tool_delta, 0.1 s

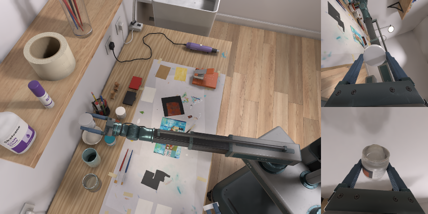R -353 1041 492, -95 -27 14, -12 -9 -99, 66. L 229 1104 111, -26 0 97, 25 -97 6, 66. Camera 1252, 1 88 48, 100 -1 0

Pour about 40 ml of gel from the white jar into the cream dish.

R500501500500500494490 L500500500500500500490
